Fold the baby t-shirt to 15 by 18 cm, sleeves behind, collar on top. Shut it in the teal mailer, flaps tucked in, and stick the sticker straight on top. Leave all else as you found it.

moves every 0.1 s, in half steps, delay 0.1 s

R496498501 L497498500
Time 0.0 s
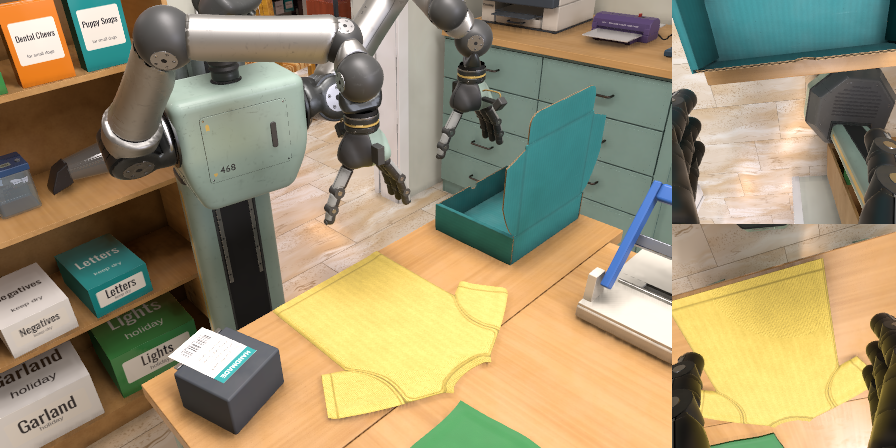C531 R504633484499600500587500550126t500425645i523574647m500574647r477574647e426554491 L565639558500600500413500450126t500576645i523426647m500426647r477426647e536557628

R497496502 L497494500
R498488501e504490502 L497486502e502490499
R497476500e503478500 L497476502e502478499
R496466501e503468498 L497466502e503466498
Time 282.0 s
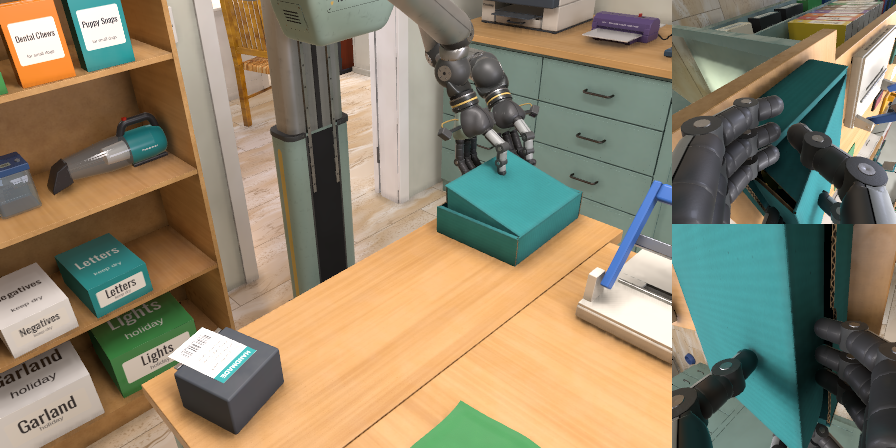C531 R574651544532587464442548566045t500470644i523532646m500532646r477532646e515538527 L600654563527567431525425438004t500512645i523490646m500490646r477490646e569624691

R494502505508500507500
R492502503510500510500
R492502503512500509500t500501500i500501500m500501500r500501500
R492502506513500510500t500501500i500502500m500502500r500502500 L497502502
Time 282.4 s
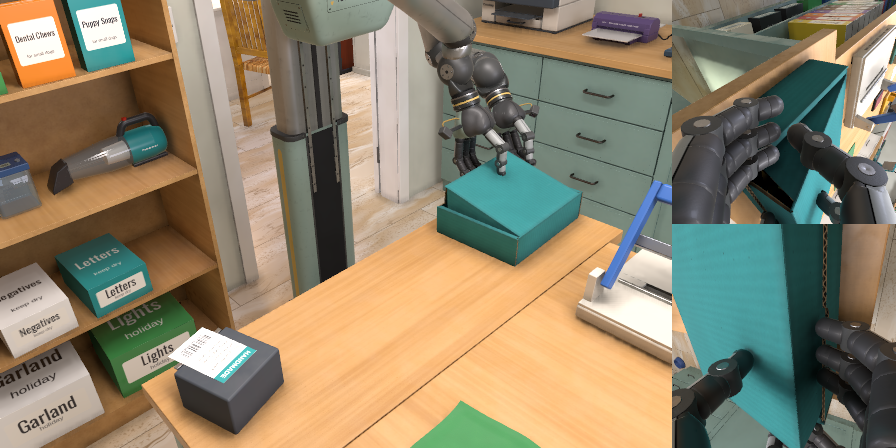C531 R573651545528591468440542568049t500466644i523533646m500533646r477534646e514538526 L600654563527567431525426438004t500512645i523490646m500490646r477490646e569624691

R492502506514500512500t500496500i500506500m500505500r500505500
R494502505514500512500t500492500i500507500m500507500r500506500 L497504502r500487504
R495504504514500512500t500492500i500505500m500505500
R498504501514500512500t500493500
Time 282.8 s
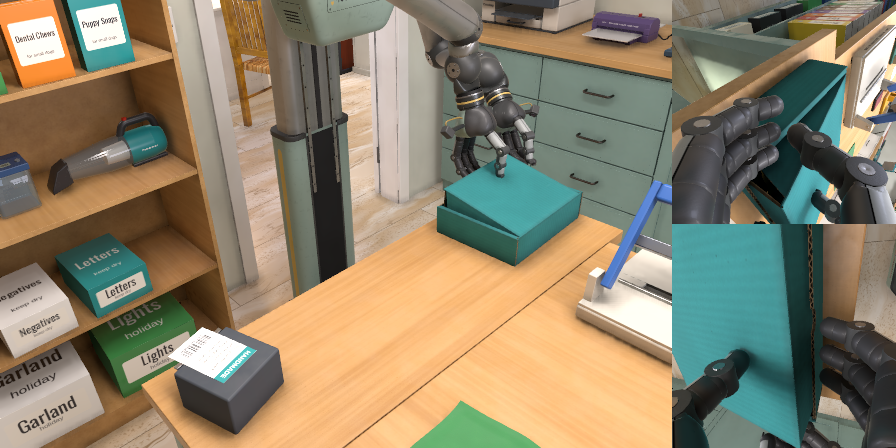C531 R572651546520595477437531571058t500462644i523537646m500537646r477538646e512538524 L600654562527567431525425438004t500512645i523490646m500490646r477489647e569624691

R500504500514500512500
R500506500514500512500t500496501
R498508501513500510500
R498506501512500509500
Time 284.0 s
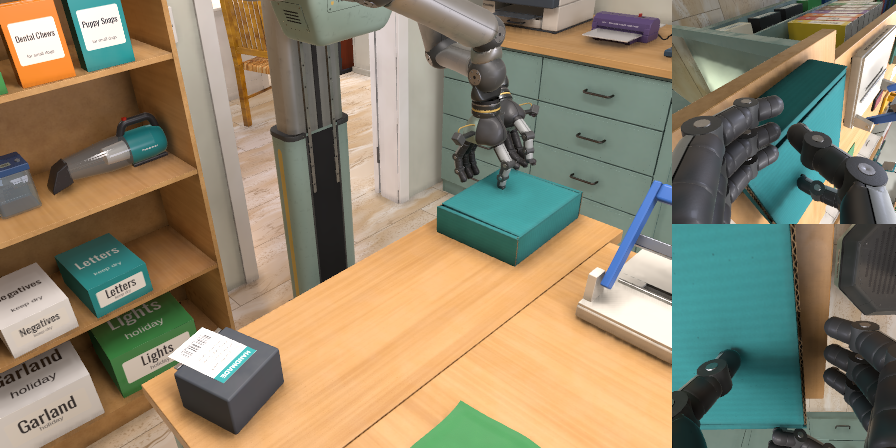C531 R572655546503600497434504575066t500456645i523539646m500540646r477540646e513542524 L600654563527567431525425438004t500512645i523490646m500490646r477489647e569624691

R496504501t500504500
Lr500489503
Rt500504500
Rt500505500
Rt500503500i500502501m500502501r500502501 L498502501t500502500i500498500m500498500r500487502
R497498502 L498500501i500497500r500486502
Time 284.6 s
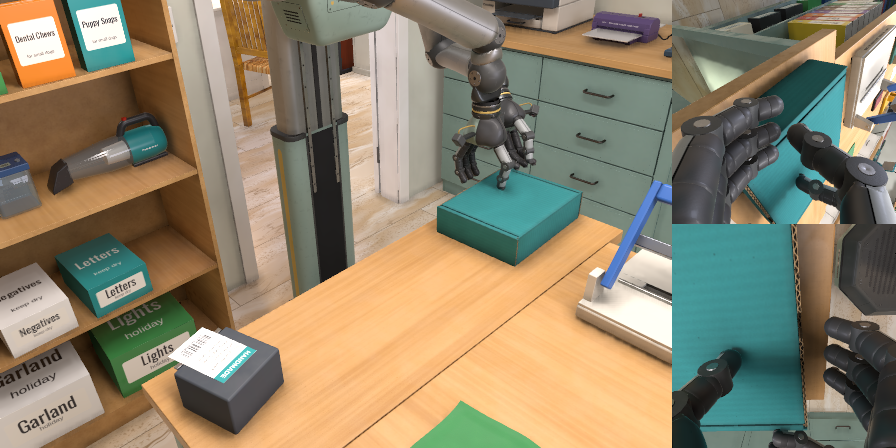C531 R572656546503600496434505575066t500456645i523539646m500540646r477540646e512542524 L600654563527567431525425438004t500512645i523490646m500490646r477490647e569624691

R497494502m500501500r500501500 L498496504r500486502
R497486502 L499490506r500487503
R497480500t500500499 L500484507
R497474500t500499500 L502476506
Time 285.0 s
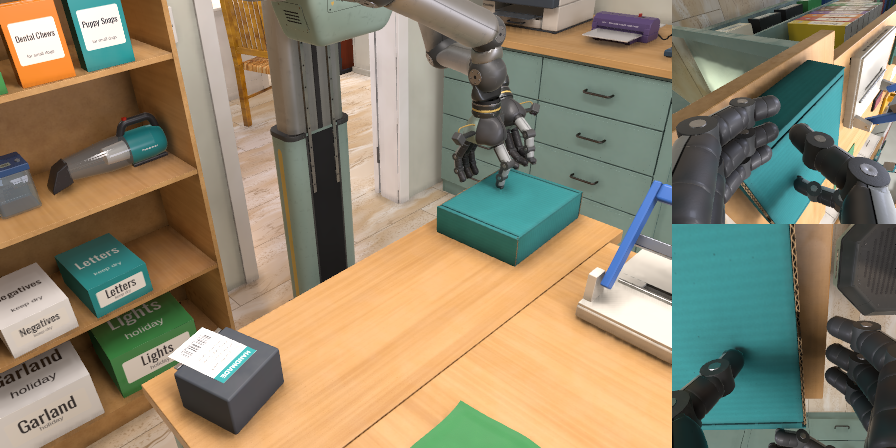C531 R571655547503600497434504575065t500459645i523542647m500541647r477541647e512542524 L600653563527567431525426438008t500514645i523488646m500488646r477482648e570624691

R496470501t500498500 L502468503r500505499
R496468501e498476501 L504466505r500510497e503504488
R497468500 L504470505r500510497
R498480501 L500480503
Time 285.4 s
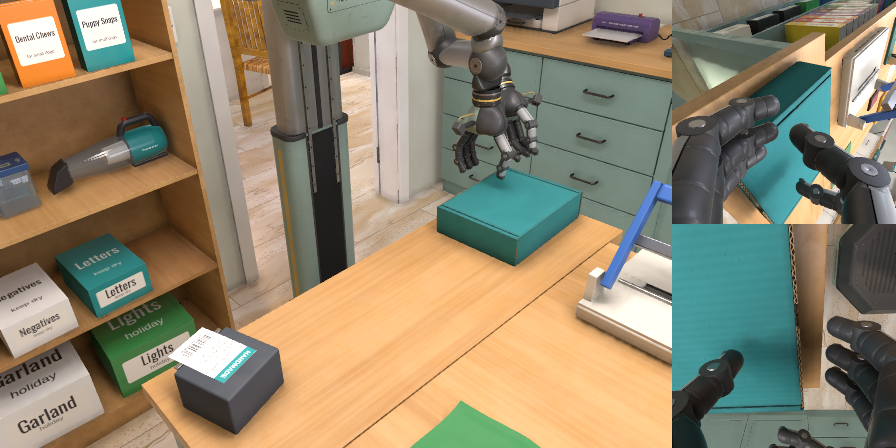C531 R571649547503600497434504575066t500458645i523542647m500541646r477541646e511537524 L601647564527567431524426438008t500514645i523487646m500488646r477481648e571624690

hold
Lr500502500
hold
hold
R496498501
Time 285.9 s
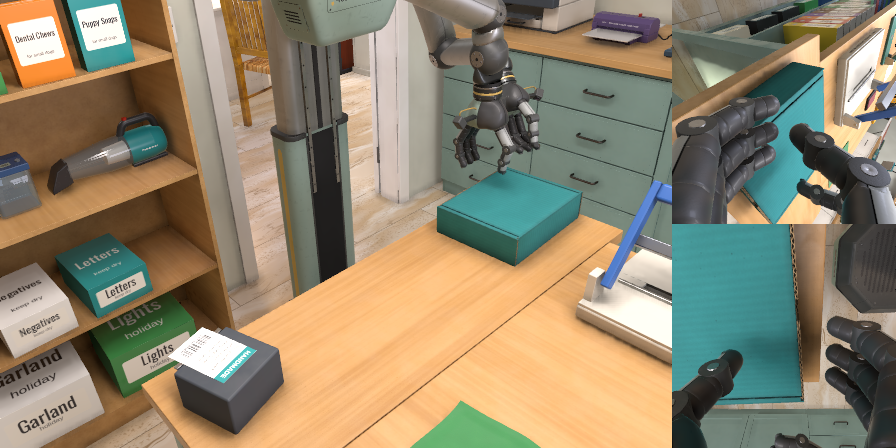C531 R572646547503600497434504575066t500457645i523542647m500541646r477541646e511536524 L602645564527567431524426438008t500514645i523487646m500488646r477487646e571624689

R493496498
R486492491499500498500
R477488482498500497500t500501500i500499500m500499500r500499500
R468482474496498495500
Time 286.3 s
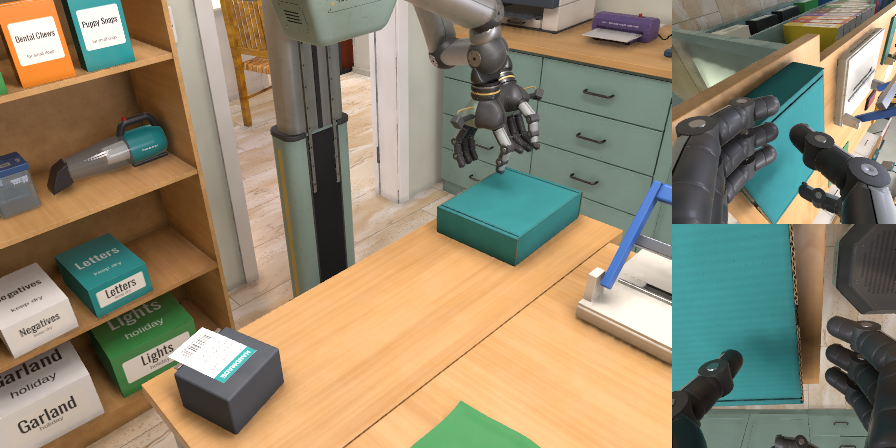C531 R570645545503600496434505575066t500457645i523541647m500541646r477541646e510535523 L602645564527567431524426438008t500514645i523487646m500488646r477488646e571624689

R459476465496498495500
R452474459495498494500t500504499i500498499m500498500r500498500
R441472451495498494500t500501500i500499500m500499500r500499500
R430472443492498493500t500501500e419470461
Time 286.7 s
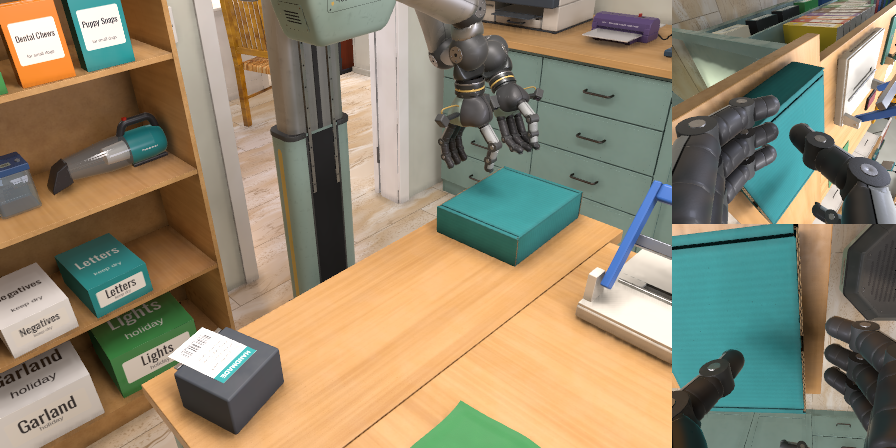C531 R561640537508599493433510574063t500459645i523540647m500540646r477540646e500531516 L602645564527567431524426438008t500514645i523487646m500488646r477488646e571624689

R422476439491498492500t500504500i500498500m500497500r500497500e410472463
R419480438490498490500t500502500i500497500e402480466
R416486438490496490500t500503500i500498500m500498500r500498500e392486469
R416488438490496490500t500501500e385498473 L498498501
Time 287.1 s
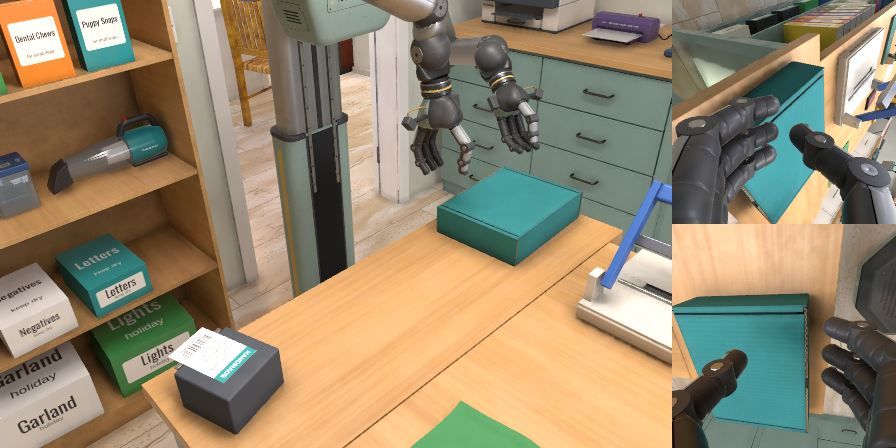C531 R545635523515598487433520572059t500461645i523538647m500538646r477538646e480525508 L601645564527567431524426438008t500514645i523487646m500488646r477488646e571624690

R417488439490498487500e373518477
R416490438490498487500t500504500i500498500m500498500r500498500e361536484
R416492438490496490500t500501500i500499500m500499500r500499500e360536497
R417492439490496490500e361540511
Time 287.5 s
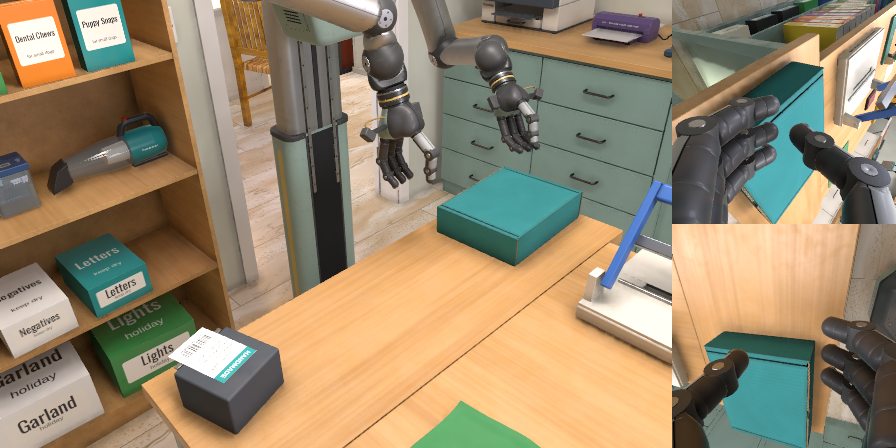C531 R527633509524595480434531568056t500463645i523537647m500537646r477537646e451528503 L601644564527567431524426438008t500514645i523487646m500488646r477488646e571624689

R417492439489498488500t500504500i500497500m500498500r500498500e356548525
R416492441489498488500t500501500i500499500m500499500r500499500
R415494443490498490500t500502500i500496500m500496500r500496500
R415494443490496490500t500503500i500498500m500498500r500498500
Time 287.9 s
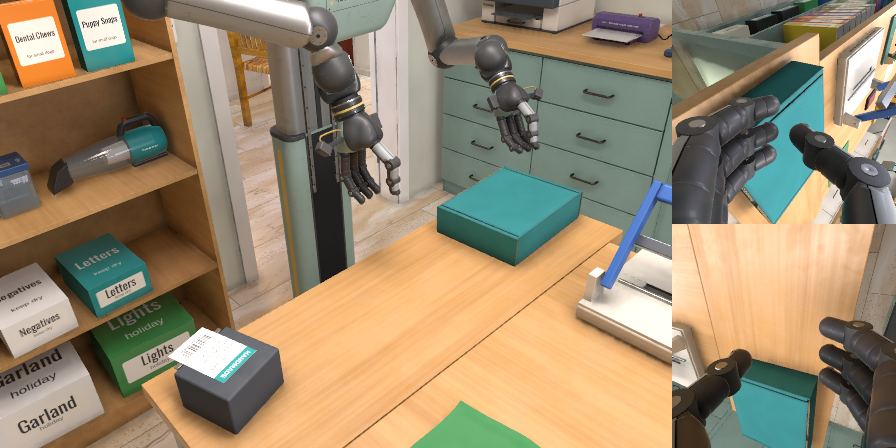C531 R506632493533590473436543563053t500465645i523535647m500535647r477536647e412539511 L601644564527567431524426438008t500514645i523487646m500488646r477488646e571624689

R417494445490496487500t500501500m500499500r500499500
R415496446490498487500t500501500i500497500m500497500r500497500
R412498446489498488500t500503500m500498500r500498500
R411498447489496488500t500501500i500499500m500499500r500499500
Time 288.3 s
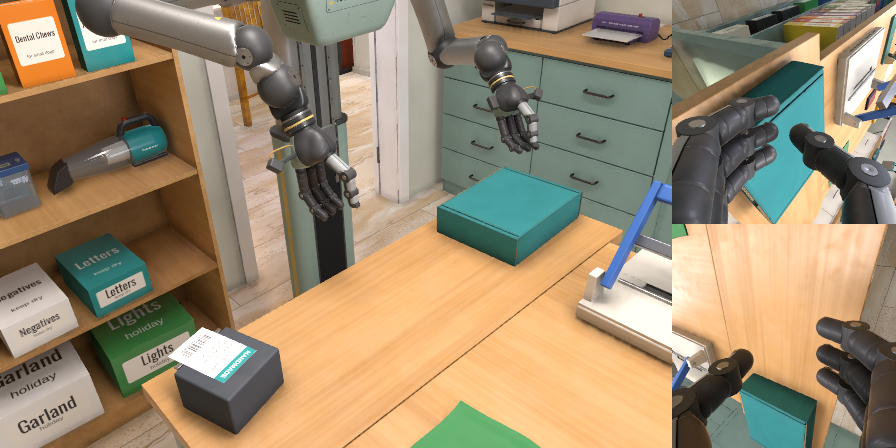C531 R490631482541585468438552559049t500466645i523533647m500533647r477533647e394546524 L601644564527567431524426438008t500514645i523487646m500488646r477488646e571624689

R413498450489496488500t500502500i500498500m500497500r500497500
R413500453486496485500t500503500i500497500m500498500r500498500
R411502454485496484500t500501500i500498500m500499500r500499500
R408506454482496483500t500502500m500499500r500499500e466522565
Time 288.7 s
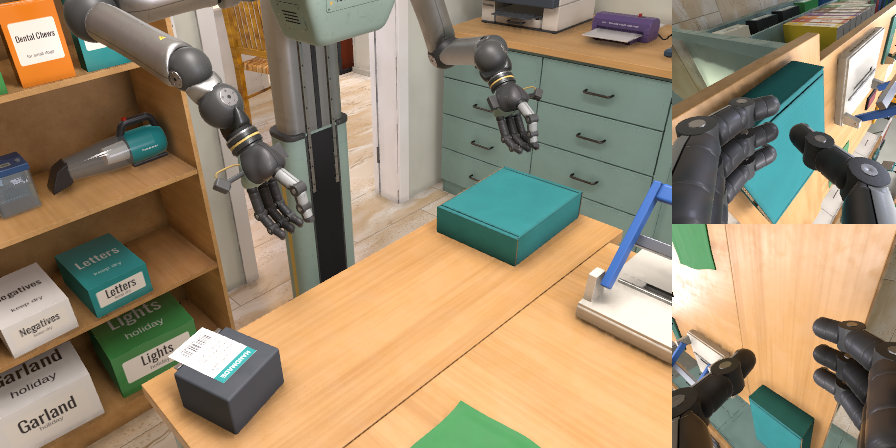C531 R470631470551578462443563552045t500468645i523530647m500531647r477531647e380553542 L601644564527567431524426438008t500514645i523487646m500488646r477488646e571624689

R409510455482496483500t500501500i500499500m500498500r500498500e475520554
R409514458484496482500e485516536
R409516458484494482500t500501500m500499500r500499500e490512527
R409518455483494480500m500499500r500499500e499516508
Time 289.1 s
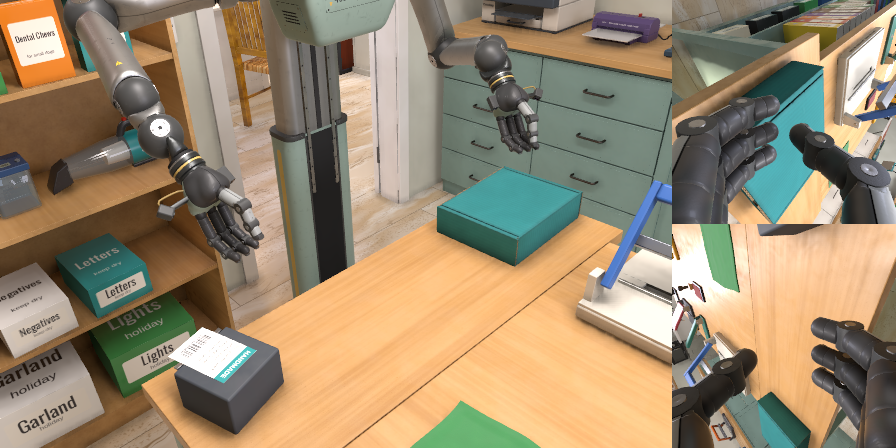C531 R450634460562565456450576542043t500469645i523530647m500530647r477530647e374556554 L601644564527567431524426438008t500514645i523487646m500488646r477488646e571624689

R428516467486496485500e502506496
R464506485e503486488
Re504474482
Re504470485
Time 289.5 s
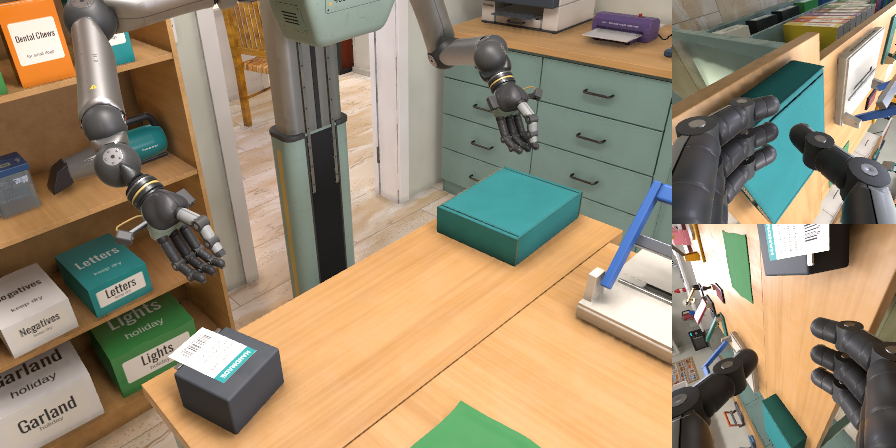C531 R438636453568556453456583535042t500470645i523529647m500529647r477529647e374557554 L601644564527567431524426438008t500514645i523487646m500488646r477488646e571624689

Re506472481
Re505474484
Re507474480
Re507476482
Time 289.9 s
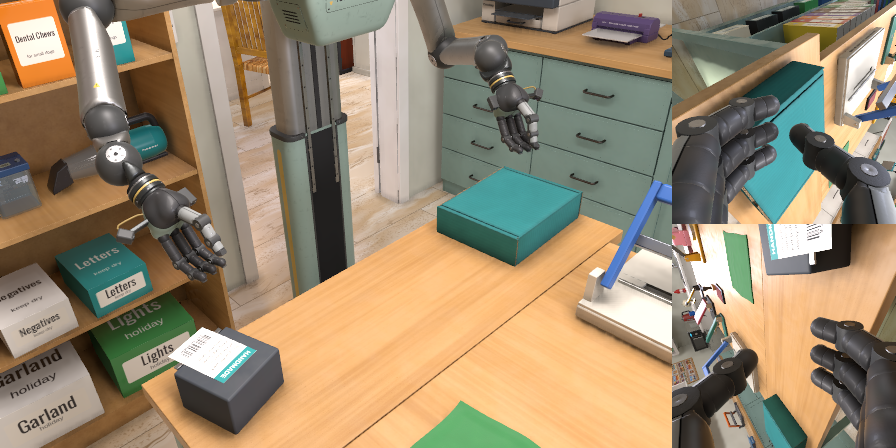C531 R438636454568556453456582535042t500470645i523529647m500529647r477529647e375550550 L601645564527567431524426437008t500514645i523487646m500488646r477488646e571624689

Re507478480
Re511482482
Re511482484
Re510484483
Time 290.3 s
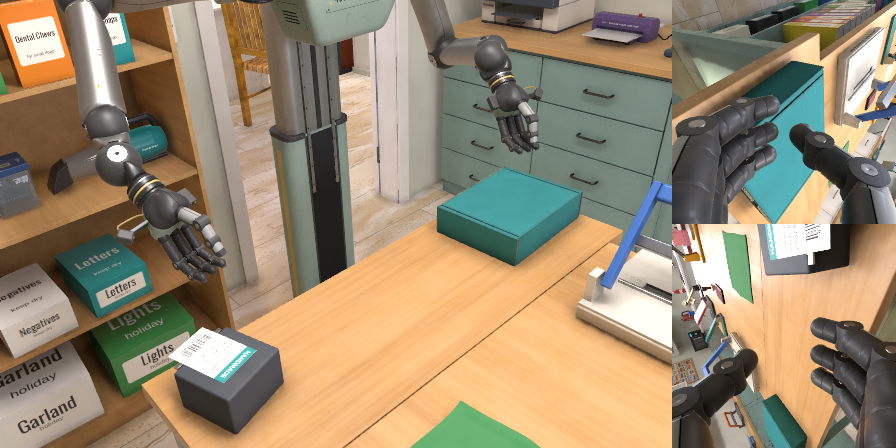C531 R438636453568556453456583535042t500470645i523529647m500529647r477529647e377545547 L601644564527567431524426438008t500514645i523487646m500488646r477488646e571624689

Re510486483
Re511484482
Re511486482
Re511486484
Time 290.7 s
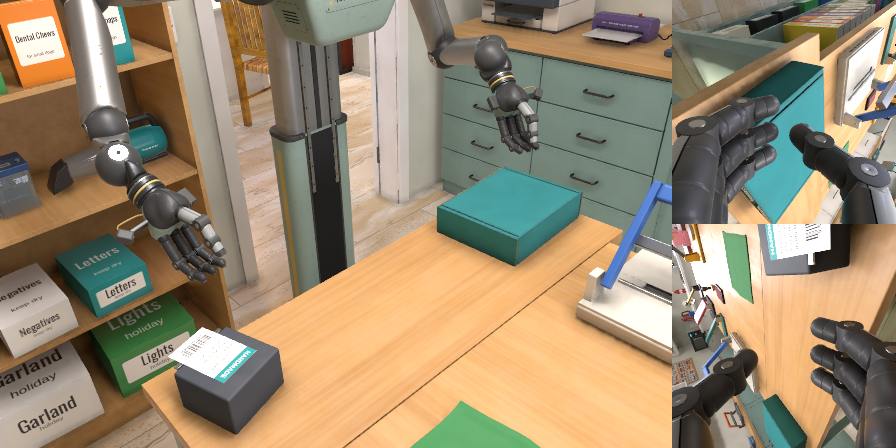C531 R438636453568556453456583535042t500470645i523529647m500529647r477529647e379541543 L601644564527567431524426438008t500514645i523487646m500488646r477488646e571624689

hold
Re509492486
Re511490484
Re512488483
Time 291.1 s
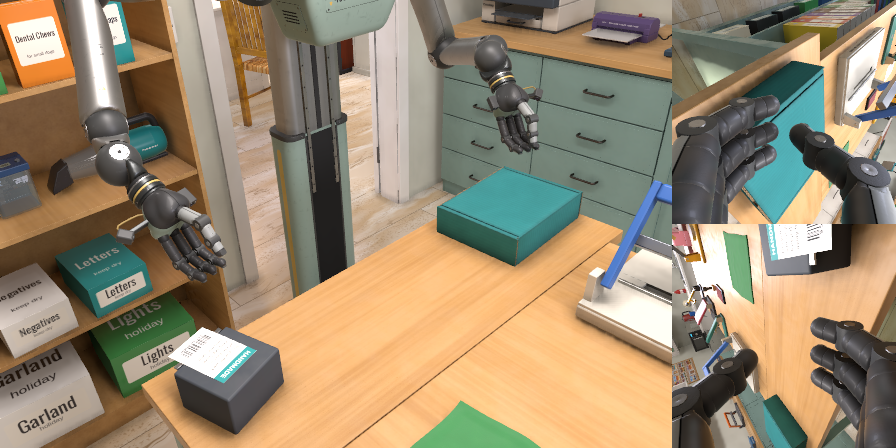C531 R438636453568556453456583535042t500470645i523529647m500529647r477529647e381539540 L601645564527567431524426437008t500514645i523487646m500488646r477488646e571624689

hold
Re510492487
Re514490482
hold
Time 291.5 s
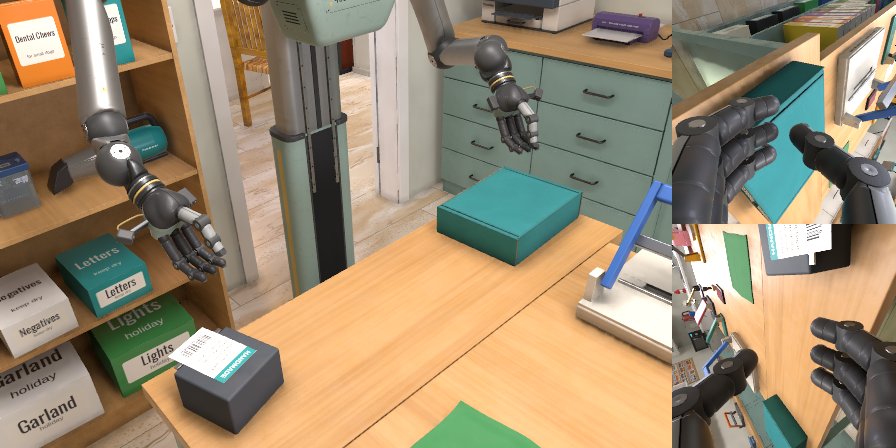C531 R438636453568556453456583535042t500470645i523529647m500529647r477529647e383536538 L601645564527567431524426437008t500514645i523487646m500488646r477488646e571624689

Re510492487
Re514492482
Re514492485
Re510496487
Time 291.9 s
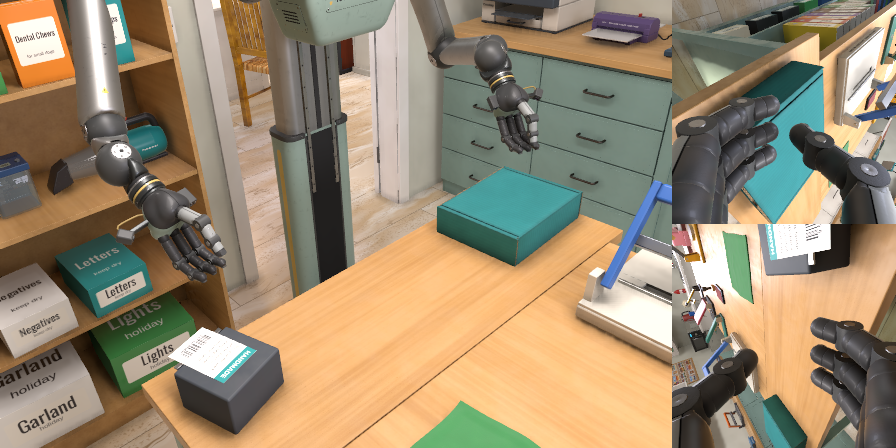C531 R438636453568556453456583535042t500470645i523529647m500529647r477529647e385534535 L601644564527567431524426438008t500514645i523487646m500488646r477488646e571624689

Re512494486
Re514494485
Re515494484
Re515496484
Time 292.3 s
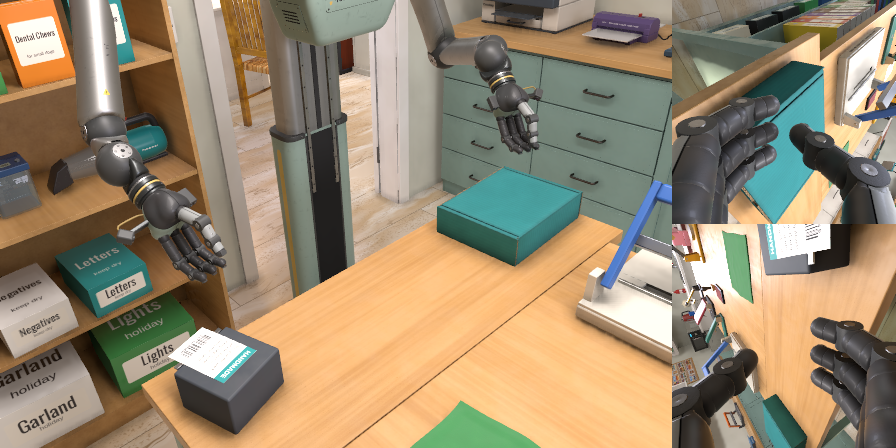C531 R438636453568556453456583535042t500470645i523529647m500529647r477529647e389532531 L601644564527567431524426438008t500514645i523487646m500488646r477488646e571624689

R500498503e517496482
Re515498484
Re516494485
R498498501i500499500r500499500e514502485
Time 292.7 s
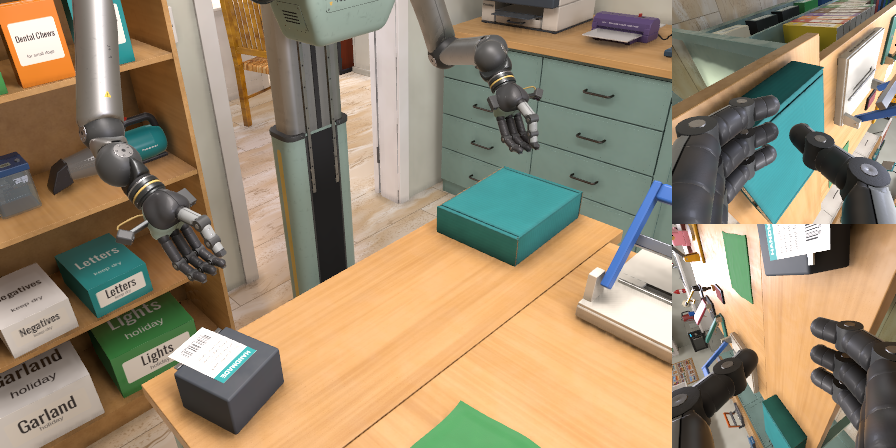C531 R438636453568556453456583535042t500470645i523529647m500529647r477529647e392531528 L601644564527567431524426438008t500514645i523487646m500488646r477488646e571624689

R469506486492498493500e498536497
R433516467486496485500
R419522461485496484500
R424522462486496485500
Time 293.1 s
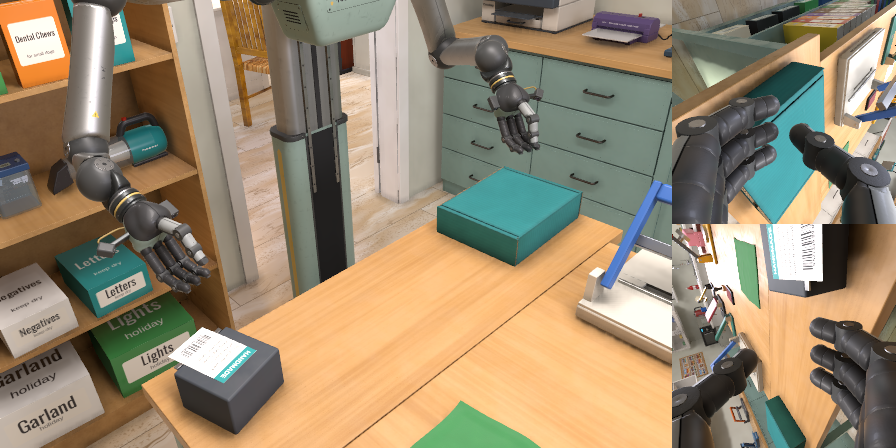C531 R429639448572549451461587529042t500470645i523529647m500529647r477528647e391539527 L601645564527567431524426438008t500514645i523487646m500488646r477488646e571624689

R439520465488498487500
R450520467490500490500
R462516469492500493500
R468514474495500496500
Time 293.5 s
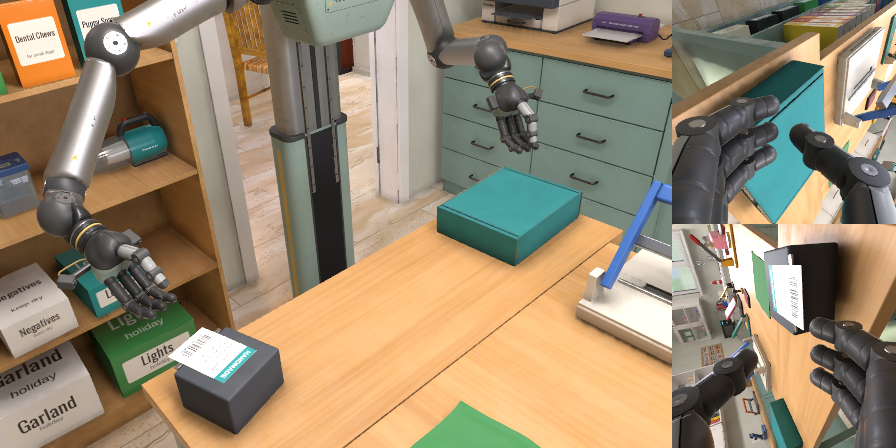C531 R416643440577538449469593521042t500470645i523529647m500529647r477528647e389567533 L601644564527567431524426438008t500514645i523487646m500488646r477488646e571624689

R476512481496500498500
R482508486498500497500
R491502494498500497500
hold
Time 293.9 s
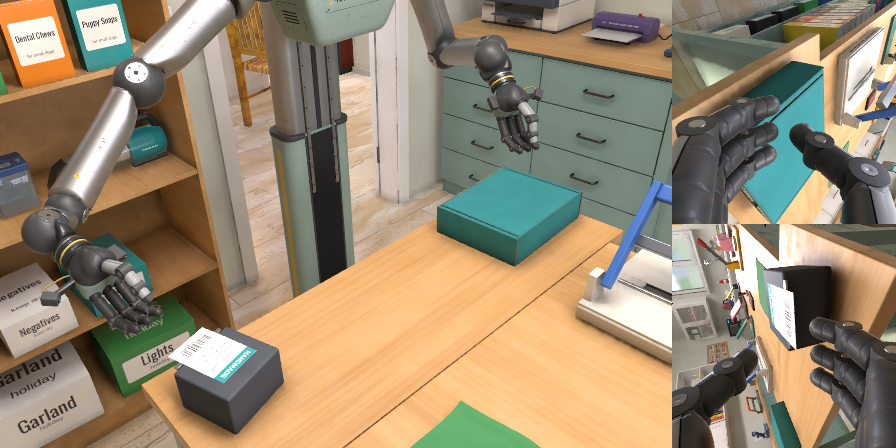C531 R412646435579534449471594519042t500470645i523529647m500529647r477528647e397584534 L601644564527567431524426437008t500514645i523487646m500488646r477488646e571624689

hold
hold
hold
hold
R504496505
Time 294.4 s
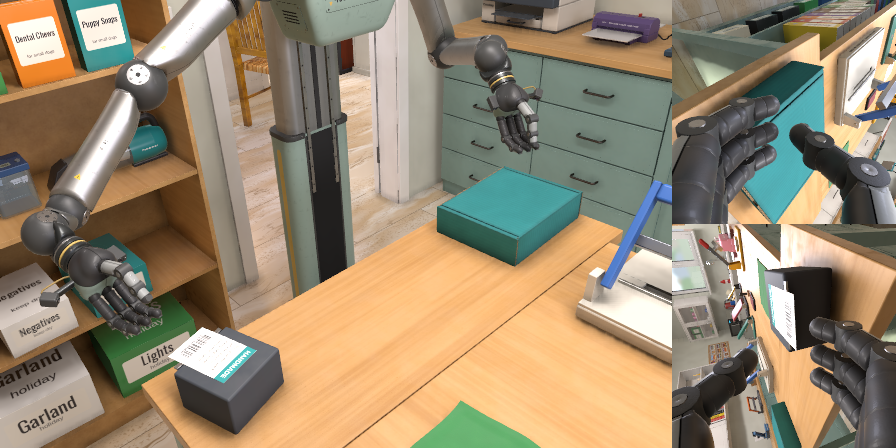C531 R411646435579534449472594519042t500470645i523529647m500529647r477528647e398585533 L601644564527567431524426438008t500514645i523487646m500488646r477488646e571624689

hold
hold
hold
R502500503t500501500i500499500m500499500r500499500
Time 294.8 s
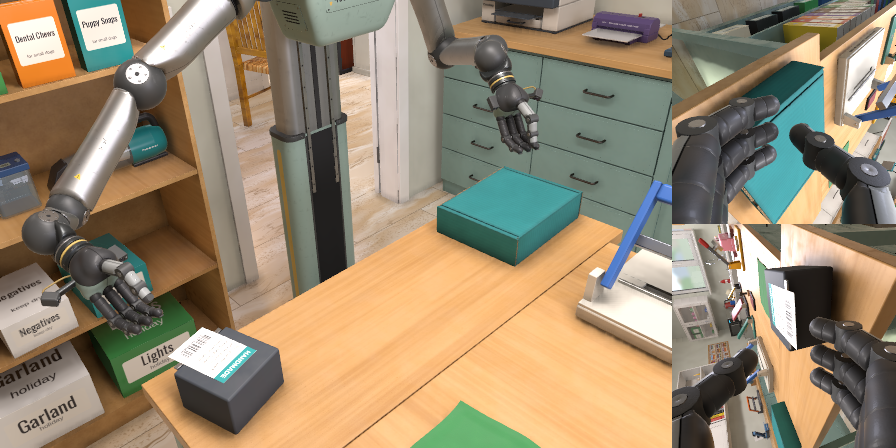C531 R412646435579534449471594518042t500470645i523529647m500529647r477528647e398585534 L601644564527567431524426438008t500514645i523487646m500488646r477488646e571624689

R506504501m500498500
R509508498t500503499i500498499
R512508499499500498500t500502500i500498500r500498500
R512510499t500503500i500498500m500499500
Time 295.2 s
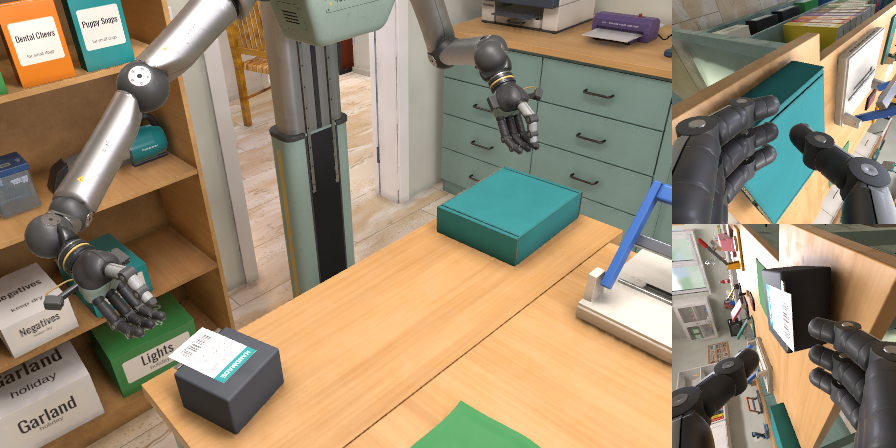C531 R413648435579534449472594518039t500471645i523527647m500527647r477528647e399586533 L601644564527567431524426438008t500514645i523487646m500488646r477488646e571624689

R512510499t500505499i500497499m500498499r500497499
R515512496499498498500t500501500i500499500m500499500r500499500
R516510495t500501500i500499500m500499500r500499500
R518510494499500498500t500501500
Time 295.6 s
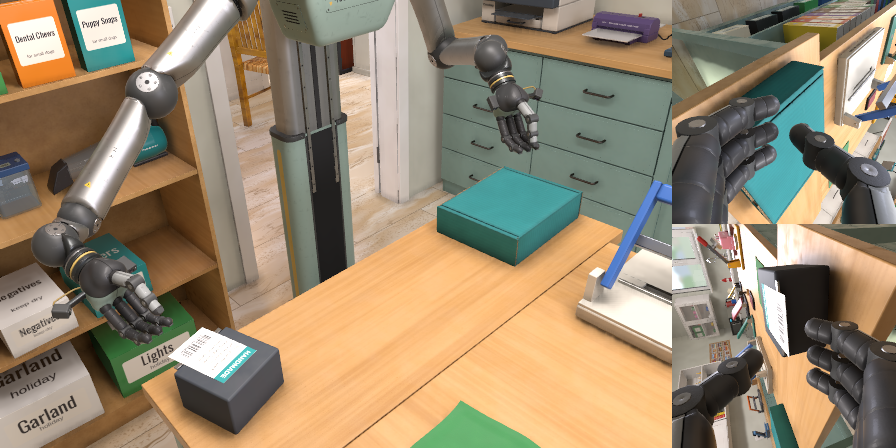C531 R417651433580532449473595518034t500474645i523525646m500526646r477525646e404590531 L601644564527567431524426438008t500514645i523487646m500488646r477488646e571624689

R518510494499500498500t500504499i500498500m500498500r500498500
R520510493t500501500m500498500
R521508492t500502500m500499500r500499500
R521506492t500500501
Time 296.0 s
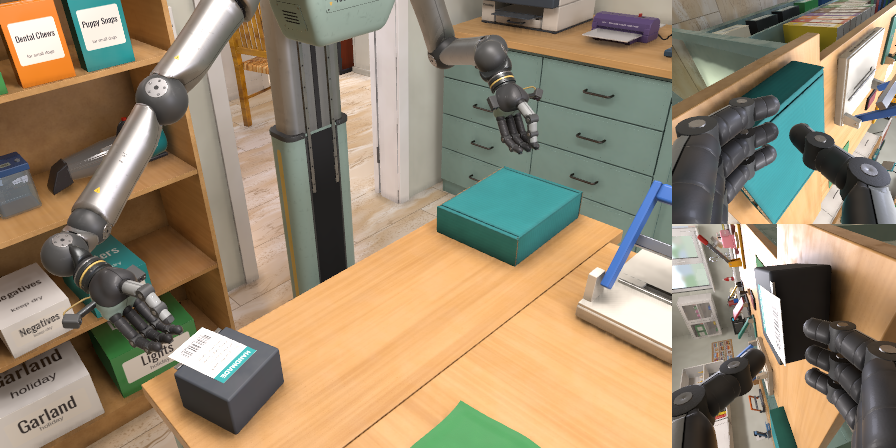C531 R420654431580531449474595517031t500476644i523524646m500524646r477524646e408592530 L601644564527567431524426438008t500514645i523487646m500488646r477488646e571624689

R520506490
R520502490t500504499i500498500m500498500r500498500
R521500492t500501500
R518500491t500502500i500499500m500499500r500499500
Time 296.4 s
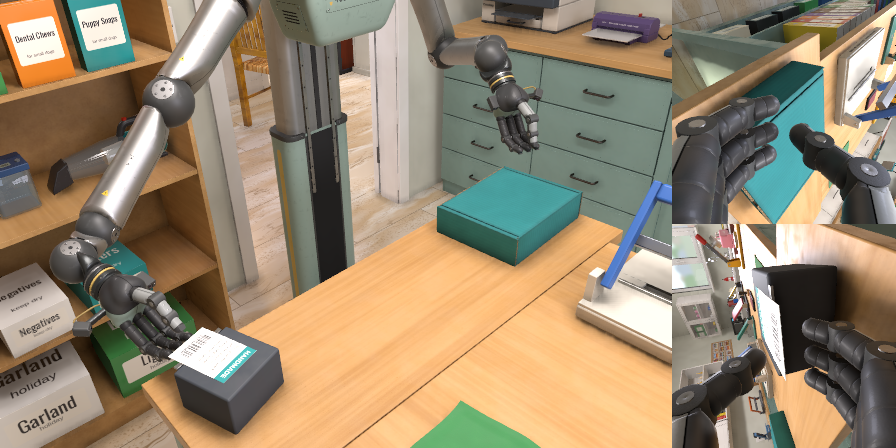C531 R425655428580531449474595517029t500477644i523523646m500524646r477523646e411592528 L601644564527567431524426437008t500514645i523487646m500488646r477488646e571624689

R517498492t500504499i500498500m500498500r500498500e508498491
R515496494t500501500m500498500e504496495
R512498496t500501500i500499500m500499500r500499500e505498494
R512496496499500498500t500504499i500498500m500498500r500498500e508500494
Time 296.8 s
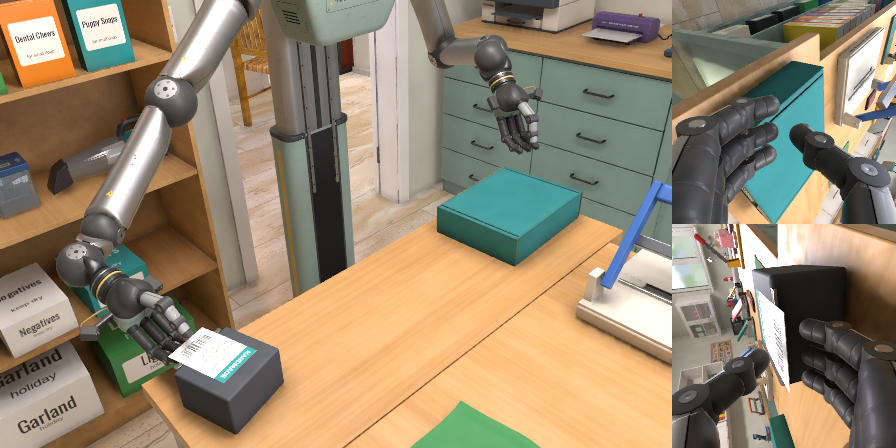C531 R428656426580532449474595517025t500479644i523521646m500522646r477521646e413592526 L601644564527567431524426438008t500514645i523487646m500488646r477488646e571624689

R510496497t500499500i500501500m500501500r500501500e506500495
Rt500502500i500499500m500499500r500499500e505500496
Rt500498501
hold
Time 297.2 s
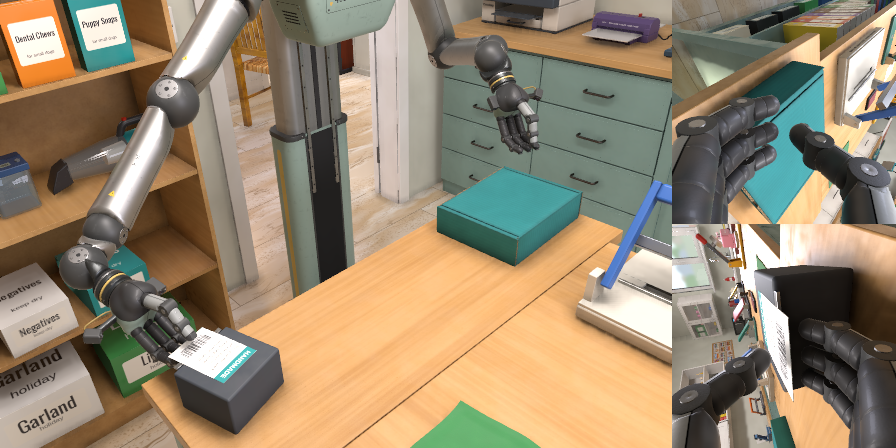C531 R429656425580531449474595517023t500480644i523520646m500521646r477520646e414592525 L601644564527567431524426438008t500514645i523487646m500488646r477488646e571624689

hold
R504496505t500501500i500499500
Rt500505500i500496500m500496500r500496500
hold
R501496504498500501500t500504500i500496500m500496500r500496500
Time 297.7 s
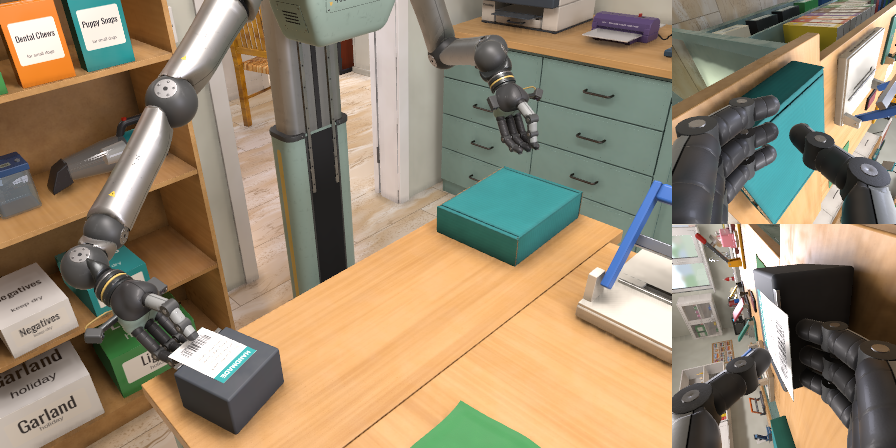C531 R430656425580531449474595517020t500482645i523518646m500519646r477518646e413592526 L601644564527567431524426438008t500514645i523487646m500488646r477488646e571624689

Rt500505500i500496500m500496500r500496500
Ri500496500m500496500r500496500
Rt500504500i500496500m500496500r500496500
Rt500504500i500496500m500496500r500496500
